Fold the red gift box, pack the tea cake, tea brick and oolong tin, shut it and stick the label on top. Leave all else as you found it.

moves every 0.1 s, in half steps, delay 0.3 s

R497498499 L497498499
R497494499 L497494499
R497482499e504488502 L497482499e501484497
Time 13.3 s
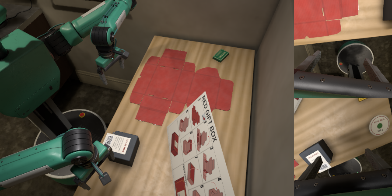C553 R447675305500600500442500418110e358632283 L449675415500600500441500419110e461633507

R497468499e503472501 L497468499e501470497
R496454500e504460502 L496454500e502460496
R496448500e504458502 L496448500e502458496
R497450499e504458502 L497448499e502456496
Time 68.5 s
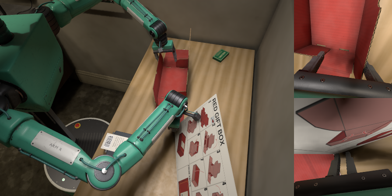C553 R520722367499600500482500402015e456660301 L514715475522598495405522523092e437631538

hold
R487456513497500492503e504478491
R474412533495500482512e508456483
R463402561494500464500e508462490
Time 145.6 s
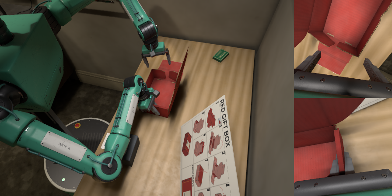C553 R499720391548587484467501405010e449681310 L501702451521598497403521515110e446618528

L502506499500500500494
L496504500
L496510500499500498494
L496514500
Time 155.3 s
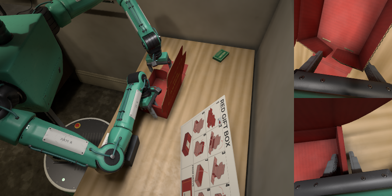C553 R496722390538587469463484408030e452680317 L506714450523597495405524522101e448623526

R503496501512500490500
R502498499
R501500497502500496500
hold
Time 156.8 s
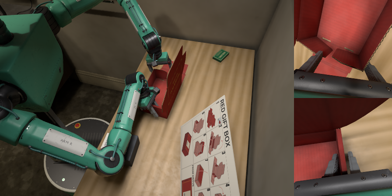C553 R497721389541586469463484409025e452679316 L506714450523597495405524522101e448622526

hold
hold
hold
hold
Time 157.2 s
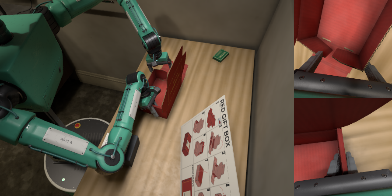C553 R497721389541586471463486408017e452679316 L506714450523597495405524522101e448622526

hold
R500522493
R500530493
R499538491
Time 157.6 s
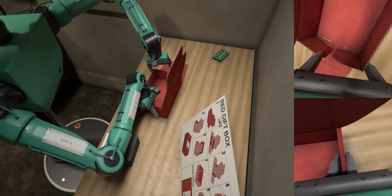C553 R497721390542587472463488408016e452679315 L506714450523597495405524522101e448622526

R499546491
hold
hold
R499546491485502502504
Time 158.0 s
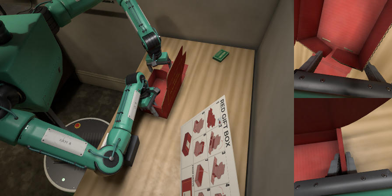C553 R497721390542587473463489408015e451680315 L506714450523597495405524522101e449622525

hold
R499546491485502502504
hold
hold
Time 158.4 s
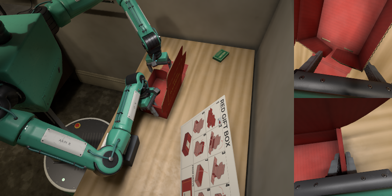C553 R497721390542587473463489408016e451680315 L506714450523597495405524522101e449623525

R499546491
R499548491
hold
R499548491487502501504
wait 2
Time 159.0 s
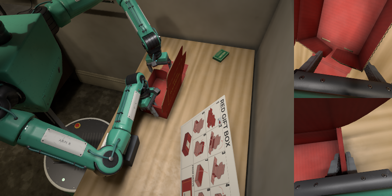C553 R497721390542587473464489408016e451680315 L506714450523597495405523522101e449623525

hold
hold
R499548491487502501514
hold
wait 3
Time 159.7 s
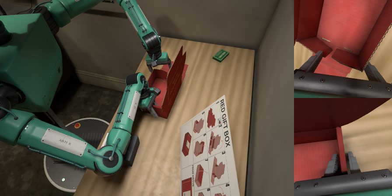C553 R497722390539588472464487408030e451680316 L506714450523597495405524522101e449623526

R505542492
hold
R505544492
hold
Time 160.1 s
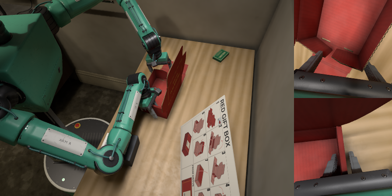C553 R496723390537588472465486408030e451680316 L506714450523597495405523522101e449623525

hold
R505540492
R505534492
R505530492
R505526492
R505522492
R506518494
R504514495
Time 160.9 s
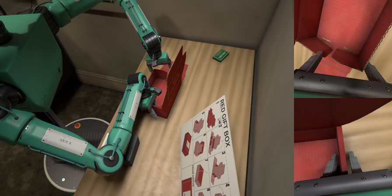C553 R496722389538588471465485408030e451680316 L506714450523597495405523522101e449622526

R504512495
R504508495
R502504496
hold
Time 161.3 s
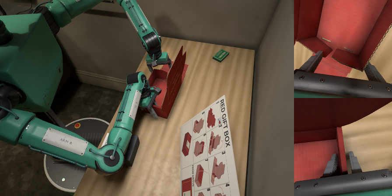C553 R497722389539587470464484408030e452680316 L506714450523597495405523522101e448622526

hold
hold
R501504497
R501502497
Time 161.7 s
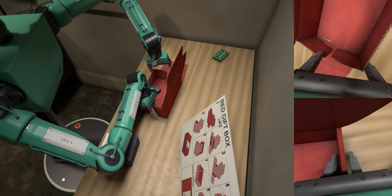C553 R497721389540586469464483408030e452679317 L506714450523597495405523522101e448622526

R501498497
R501496497
hold
hold
hold
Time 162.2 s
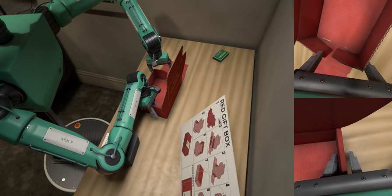C553 R497720389540586468463483409030e452679317 L506714450523597495405523522101e448622526

R500500500500500500516
hold
R499500498
hold
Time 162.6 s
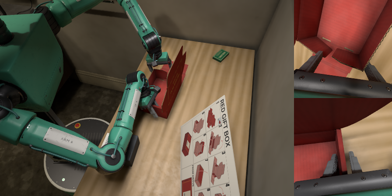C553 R497720389541585468463483409038e452679317 L506714450523597495405523522101e448622526

R499500498499500498516
hold
R499502498500500500500
hold
